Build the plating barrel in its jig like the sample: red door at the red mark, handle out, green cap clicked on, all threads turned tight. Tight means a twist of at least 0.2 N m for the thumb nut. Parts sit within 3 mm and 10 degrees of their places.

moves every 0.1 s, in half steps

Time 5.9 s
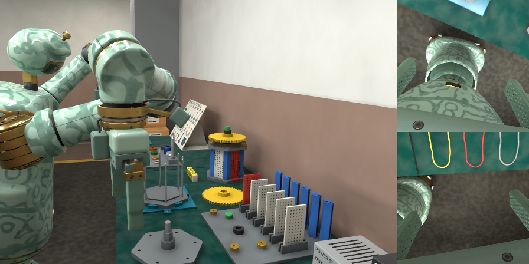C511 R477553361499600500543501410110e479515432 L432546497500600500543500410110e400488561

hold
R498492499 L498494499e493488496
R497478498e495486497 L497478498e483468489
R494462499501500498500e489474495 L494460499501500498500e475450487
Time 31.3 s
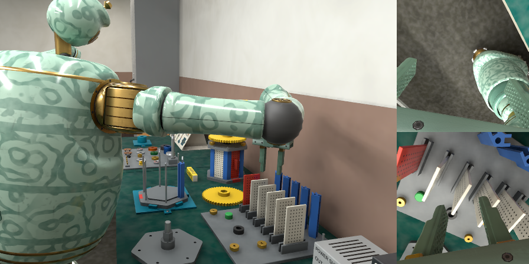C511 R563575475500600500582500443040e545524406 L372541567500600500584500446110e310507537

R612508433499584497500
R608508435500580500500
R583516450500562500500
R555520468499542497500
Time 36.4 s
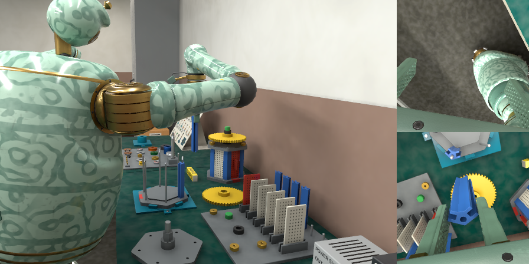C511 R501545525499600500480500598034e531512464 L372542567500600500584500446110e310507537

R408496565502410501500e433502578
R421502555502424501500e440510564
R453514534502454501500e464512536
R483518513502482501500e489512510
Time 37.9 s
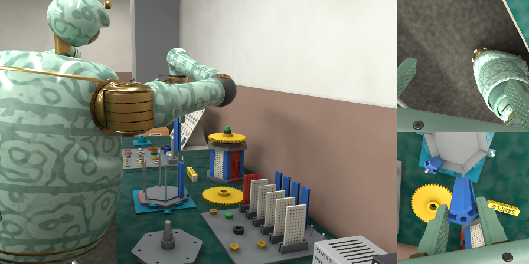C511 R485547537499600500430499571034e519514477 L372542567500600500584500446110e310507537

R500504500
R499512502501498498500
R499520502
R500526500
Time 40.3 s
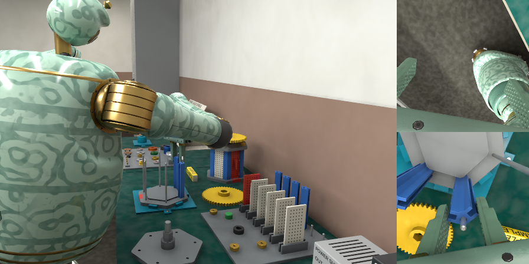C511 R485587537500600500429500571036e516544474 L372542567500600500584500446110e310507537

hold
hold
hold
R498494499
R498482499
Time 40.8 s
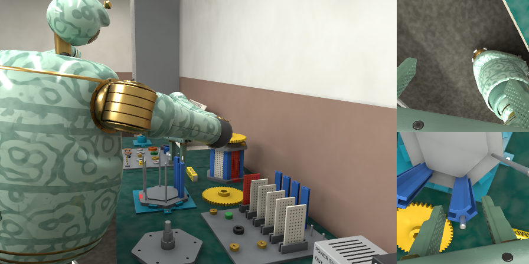C511 R485586537500600500429500571046e516544474 L372542567500600500584500446110e310507537

R501464498500502500500
R505444496500504500500
R517436487500518500494
R536444475500538500500
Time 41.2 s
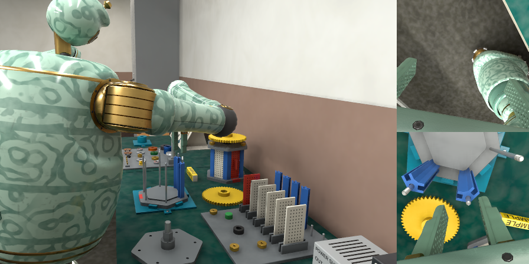C511 R488574535500600500437500578040e520536474 L372542567500600500584500446110e310507537

R560462460500562500500
R583482445499586502500
R598496436499602502500e564478420
R602504434499606502500
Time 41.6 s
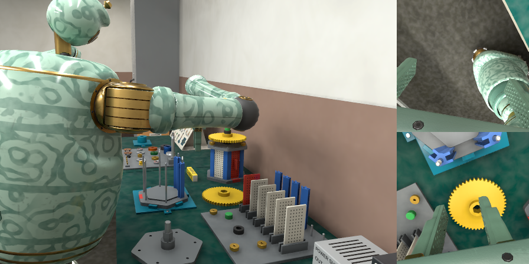C511 R506571523500600501498499600040e532528461 L372541567500600500584500446110e310507537

R602506434497606501500
R602506434498606499500
R600508433500606500500
R602508434500606500500
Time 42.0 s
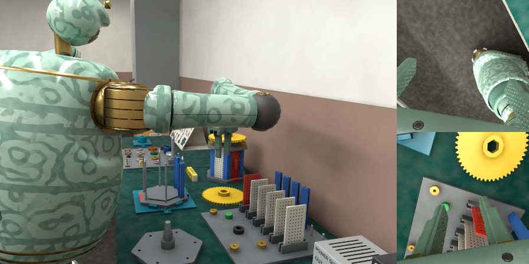C511 R528573509500600501571499570040e542524441 L372542567500600500584500446110e310507537

R602508434497606501500
R602506434500606500500
R599506434500604500500
R600508433498604499500
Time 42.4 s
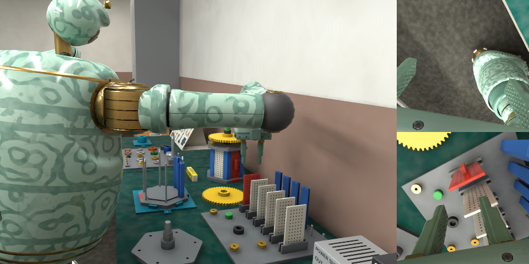C511 R551574494500600500600500496040e545521424 L372541567500600500584500446110e310507537

R602508434498606499500
R599506434500604500500
R599506434501604498500
R599508434499604497500
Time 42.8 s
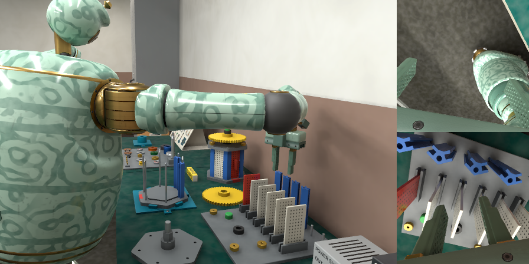C511 R573576479500600500566500425040e545520414 L372541567500600500584500446110e310507537

R588512441498592499500
R563518459500566500500
R535518477501538498500
R514508490499514497500
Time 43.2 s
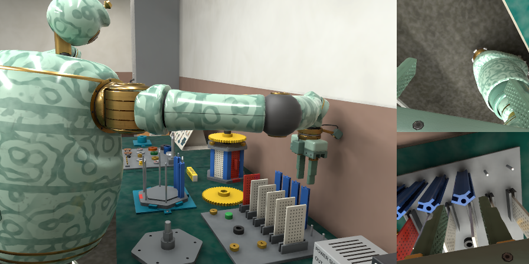C511 R584580471500600500529500404040e545521411 L372541567500600500584500446110e310507537

hold
R499498502501500498500
hold
hold
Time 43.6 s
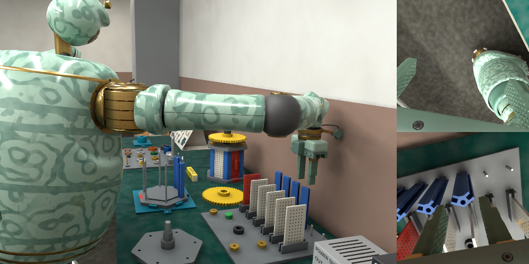C511 R585580471501600500528500404040e545521411 L372541567500600500584500446110e310507537

R498512499500498500500
R498524499
R500532500501498503500
R500534500
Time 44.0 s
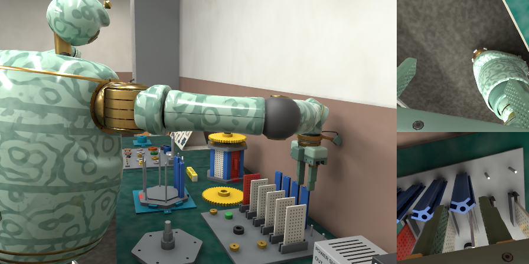C511 R585585471499600500529500404040e545523411 L372541567500600500584500446110e310507537

R499532502500498500500
R498526499
R499514497
hold
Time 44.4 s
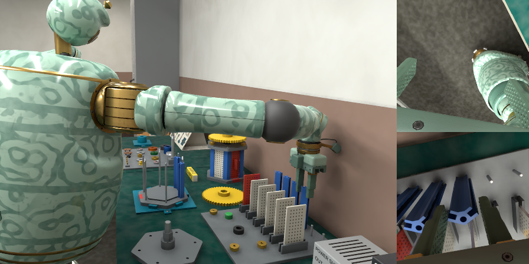C511 R585590471500600500530500405040e545525412 L372541567500600500584500446110e310507537

R500500500
R500500500500500500490
hold
hold
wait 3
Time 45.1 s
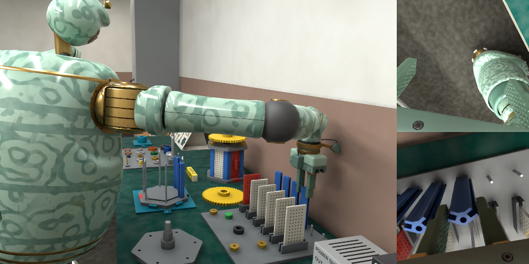C511 R585590471500600500530500405034e545525412 L372541567500600500584500446110e310507537

R498488499
R498474499
R500454500
R500436500
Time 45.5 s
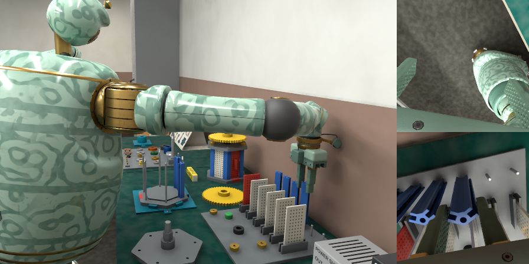C511 R585585471500600500530500405034e545523411 L372541567500600500584500446110e310507537

R498418499
R497406501
R496404502499496502500
R490410505499488502500
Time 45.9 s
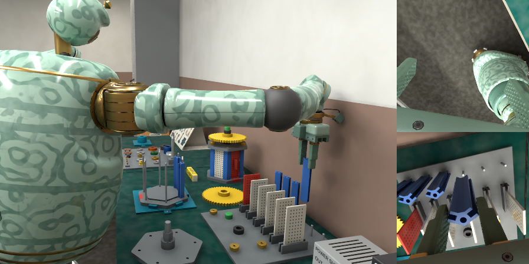C511 R584565471499600500531500405034e545517411 L372541567500600500584500446110e310507537

R474426515500472500500
R459442524500452500500
R439460535499430502500
R422474546499412502500
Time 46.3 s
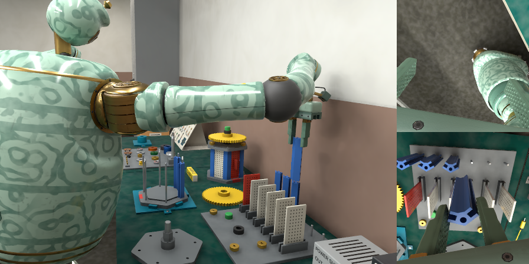C511 R577553475499600500556501417034e545513414 L372541567500600500584500446110e310507537

R412484551500402500500
R407488555500396500500
R405490554500394500500
R405490554499394502500
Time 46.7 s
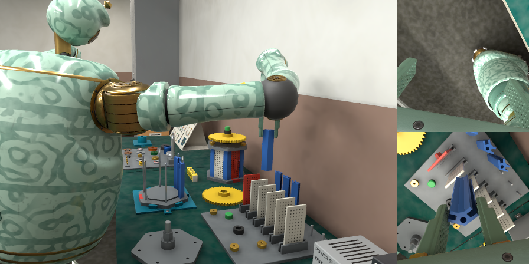C511 R556549488500600500599500488034e545513420 L372541567500600500584500446110e310507537

R405490554499396502500
R405490554500396500500
R406490553502396501500
R406488553500394500500
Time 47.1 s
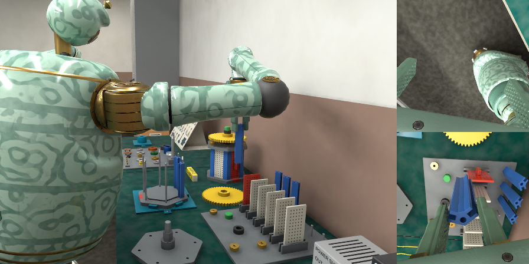C511 R535547501501600500577500563034e544514433 L372541567500600500584500446110e310507537

R406490553500394500500e481496573
R405490554500396500500e477486568
R405488554502396501500e470490575
R408488554502396501500e465492575
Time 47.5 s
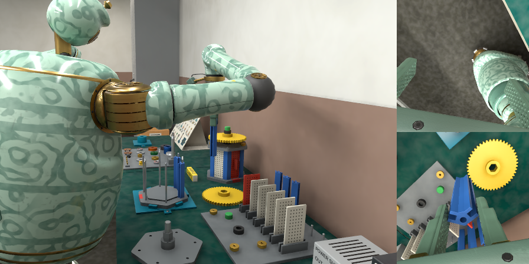C511 R515545513501600500508500600034e539513450 L372541567500600500584500446110e310507537

R408490554500394500500e460488572
R409490552500394500500e454494575
R406492553502394501500e447500575
R406496553502396501500e441500572
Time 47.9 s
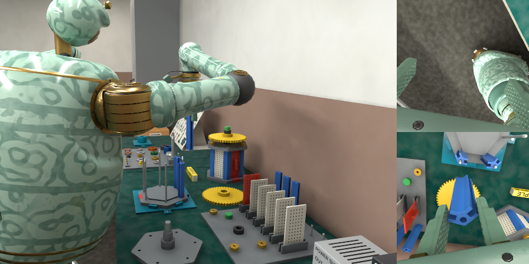C511 R494543526500600500433500574034e528511467 L372542567500600500584500446110e310507537

R409496552502396501500e436500569
R408498554500394500500e427504568
R411498553502398501500e427504561
R418500546502408501500e428502552
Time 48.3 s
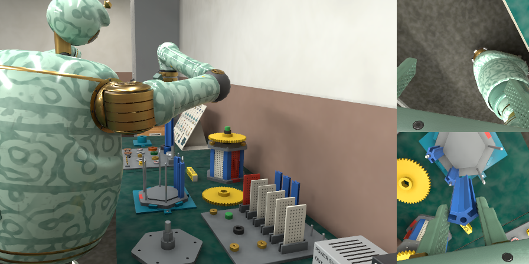C511 R474543538499600500400500503034e512511482 L372542567500600500584500446110e310507537

R446508530503440499500e452510532
R477514514503472499500e480516513
R495512504502490501500e499514502
hold
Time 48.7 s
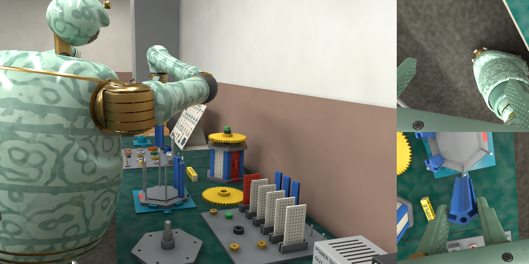C511 R467545542500600500403500474034e506513486 L372542567500600500584500446110e310507537

hold
hold
R501506498500502500500
R503512499
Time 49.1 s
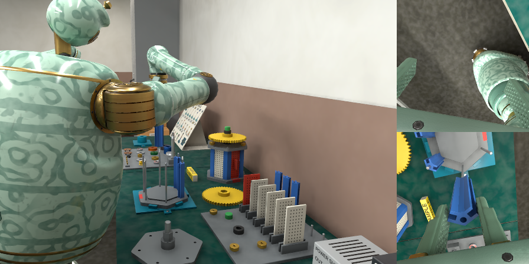C511 R467546542499600501403500474034e506514486 L372541567500600500584500446110e310507537

R501516498500502500500
R500518500
R500530500
R500542500
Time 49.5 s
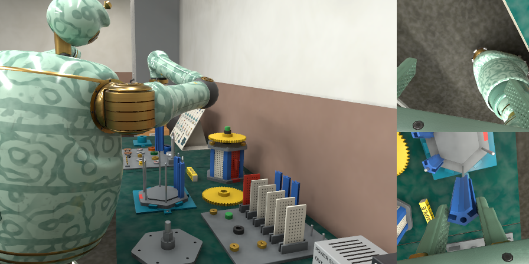C511 R467551542500600501403500475034e506517486 L372541567500600500584500446110e310507537

R499556497
R501566498
R500570500
R498572499
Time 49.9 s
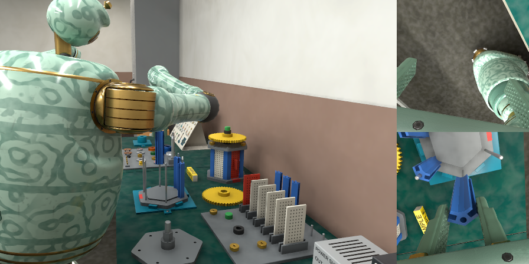C511 R467565542500600500403500475034e507529485 L372541567500600500584500446110e310507537

R499572497500500500500
R501570498e492562490
R500566500
R498558499
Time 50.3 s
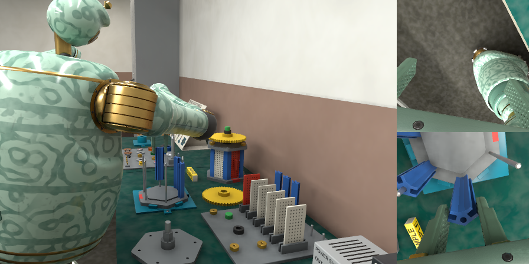C511 R467581542500600500403500475034e505542483 L372541567500600500584500446110e310507537

R501540498
R501524498
R500510500
hold
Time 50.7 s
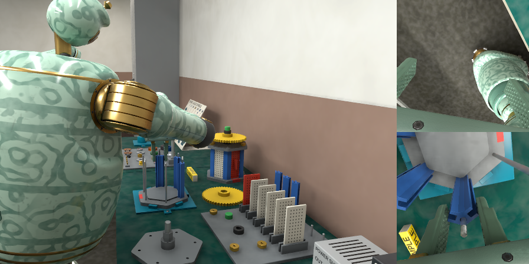C511 R467588542500600500403500475034e504546482 L372541567500600500584500446110e310507537

hold
R501500498500500500512
hold
hold
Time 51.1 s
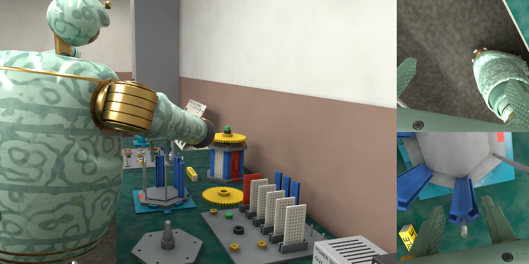C511 R468588542500600500403500475046e504546482 L372542567500600500584500446110e310507537

R498498499
R498496499
R500488500
R501476498
R501456498500502500500
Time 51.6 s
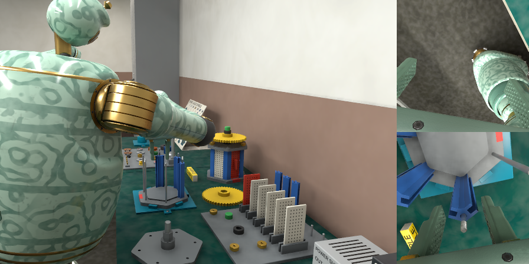C511 R467585542500600500403500475046e505544483 L372542567500600500584500446110e310507537

R505438496500508500500
R521438489500524500500
R539450479500544500494
R559470469500570500500
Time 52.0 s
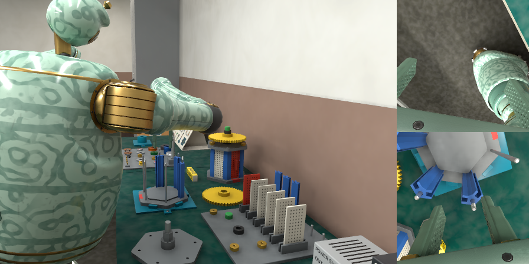C511 R472573540500600501400500493042e511534482 L372542567500600500584500446110e310507537

R575486462499588502500
R585494458499598502500
R587498455497602501500e563476440
R588500456497604501500
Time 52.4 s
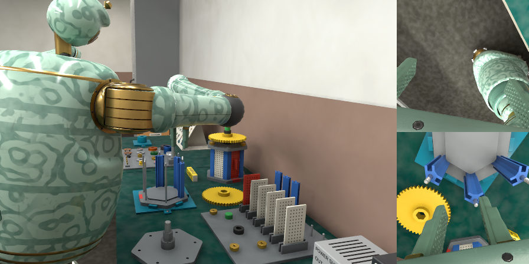C511 R489571531500600501420499560040e526527470 L372542567500600500584500446110e310507537

R588502456498604499500
R588502456498604499500
R587502455500602500500
R587504455500602500500
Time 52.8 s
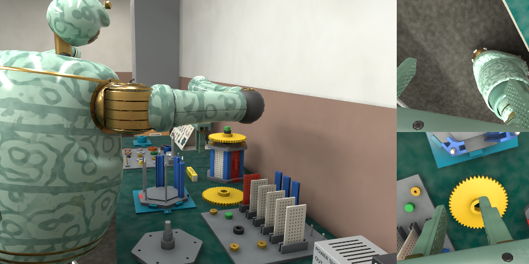C511 R508571521500600501487499599040e536522455 L372542567500600500584500446110e310507537

R587506455500602500500
R588506456497602501500
R588506456497602501500
R587506455500602500500
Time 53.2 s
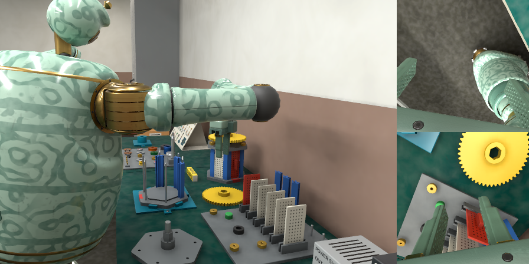C511 R528573511499600500561500579040e542518441 L372542567500600500584500446110e310507537

R586506456500602500500
R587506455498602499500
R587506455498602499500
R587506455500602500500
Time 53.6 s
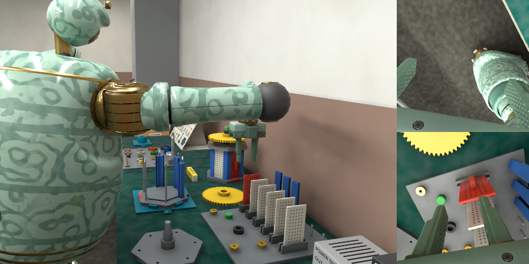C511 R544574502499600500597501523040e545517429 L372541567500600500584500446110e310507537

R587506455500602500500
R586506456499602497500
R586508456499602497500
R587508455500602500500
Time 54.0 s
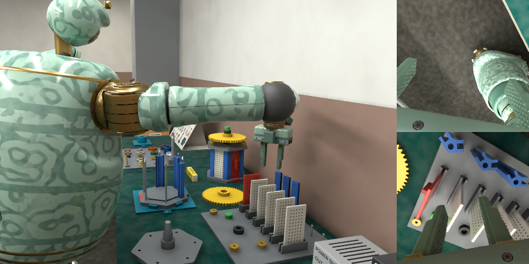C511 R566576491500600500579500439040e545516422 L372541567500600500584500446110e310507537

R583508457500598500500
R565514467499576497500
R541518479499548497500
R519512488500524500500
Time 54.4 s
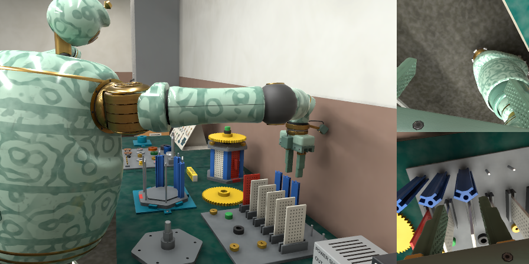C511 R580579483500600500532500405040e546517421 L372541567500600500584500446110e310507537

R505504496
R500500500
hold
hold
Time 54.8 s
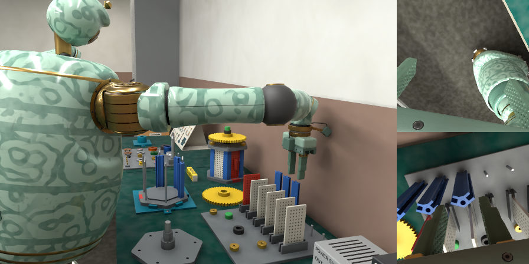C511 R581580483499600500529500404040e546517421 L372541567500600500584500446110e310507537

hold
R498510499501500498500
R498522499
R498530499
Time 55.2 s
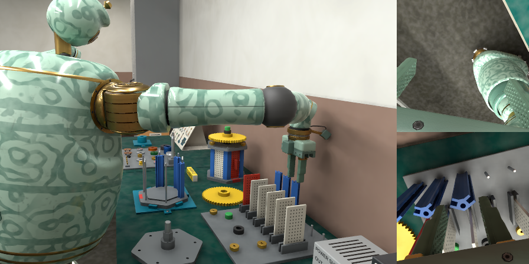C511 R581583483500600501529501404040e546518421 L372541567500600500584500446110e310507537

R500534500
R500532500
R498524499
R498514499
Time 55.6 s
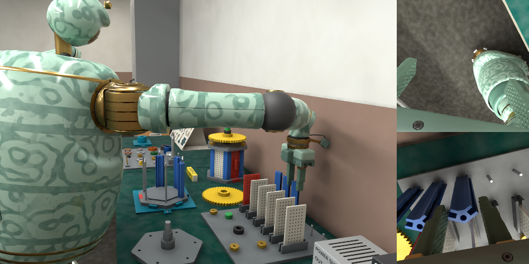C511 R581590483500600500529500404040e546521422 L372541567500600500584500446110e310507537

hold
hold
R500498500498500499490
hold
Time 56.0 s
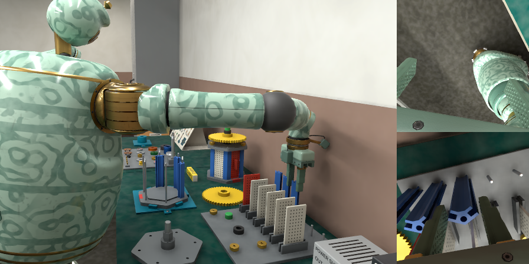C511 R581590483501600500529500404034e546521422 L372541567500600500584500446110e310507537

hold
hold
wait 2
R499488497
R499476497
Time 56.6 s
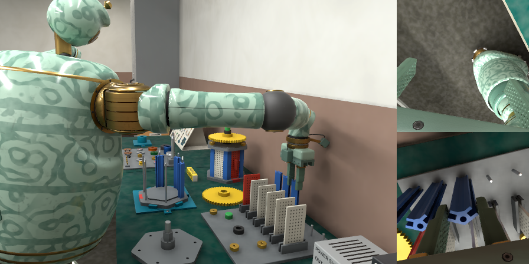C511 R581588483501600500529500404034e546521422 L372542567500600500584500446110e310507537

R500456500
R500436500
R498418499e497460493
R497406501e497458498
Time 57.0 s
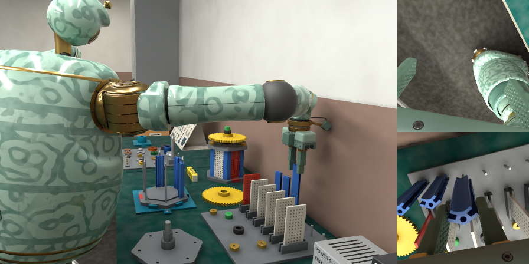C511 R580573483501600500529500404034e545515420 L372541567500600500584500446110e310507537

R494404501
R488412504
R469424512500504500500
R445438520500508500500
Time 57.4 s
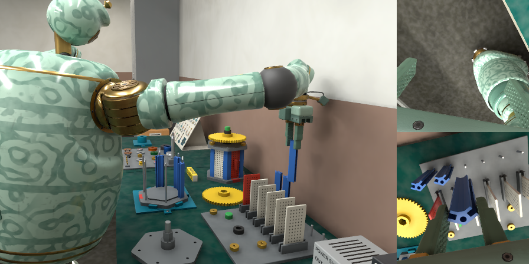C511 R575556485501600501527500404034e545508420 L372542567500600500584500446110e310507537

R419456528500510500500
R398470536499512502500
R383480541499516502500
R375484543499516502500
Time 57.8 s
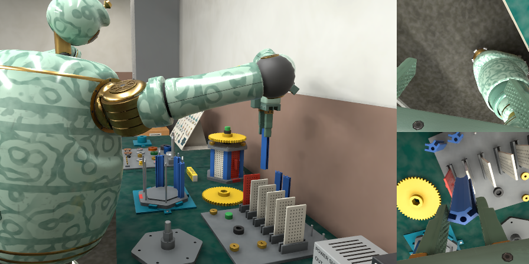C511 R553549494501600500517500402034e543502422 L372542567500600500584500446110e310507537

R372486543499516502500
R372486543501516503500
R373486542501516503500
R373486542501516503500
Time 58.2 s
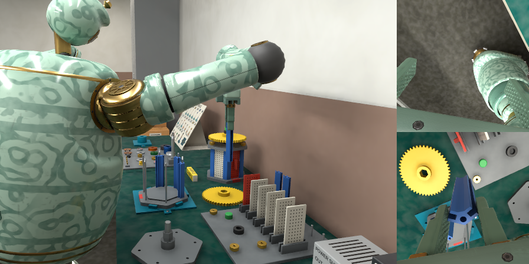C511 R526546503500600500506500400034e540495432 L372541567500600500584500446110e310507537

R372486543501516503500
R372488543502516501500
R372490543502516501500
R372492543501516503500
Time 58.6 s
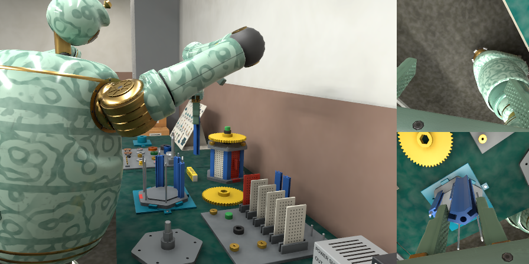C511 R498543513500600500493500400034e531485447 L372541567500600500584500446110e310507537

R371494545501516503500
R371496545502516501500
R371498545502516501500
R373500542502516501500
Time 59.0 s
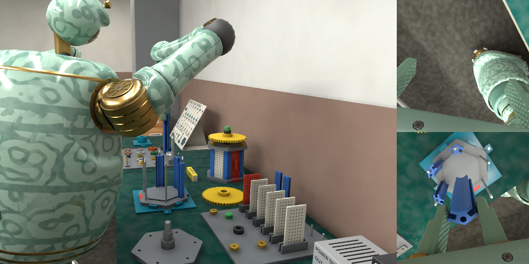C511 R471542524500600500481500402034e515478464 L372542567500600500584500446110e310507537

R385504537501516503500e405472554
R403510532501512503500e407472541
R440516522503506502500e440486524
R473522509
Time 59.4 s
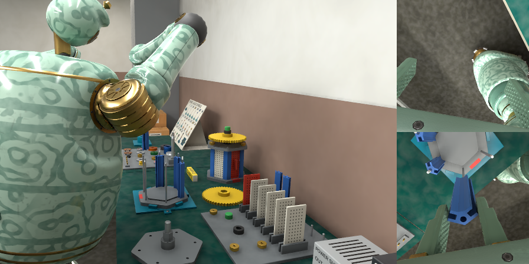C511 R454545529499600500474500403034e497473474 L372542567500600500584500446110e310507537

R493516500502502501500
hold
hold
hold
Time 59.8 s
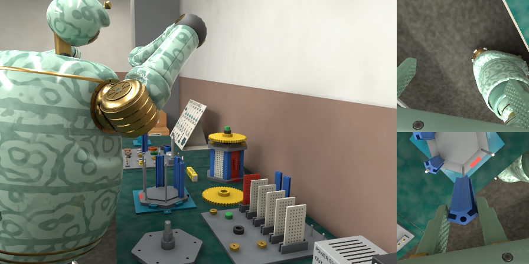C511 R453546529499600501474500404034e496474474 L372541567500600500584500446110e310507537

R497506501500498500500
R497512501
R498518499502498501500
R498524499
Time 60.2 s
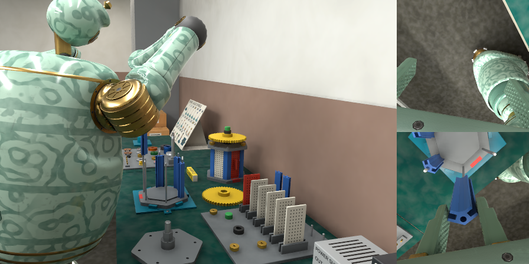C511 R453550530499600501475501403034e497475475 L372542567500600500584500446110e310507537

R499540497
R500556500
R500568500
R498576499
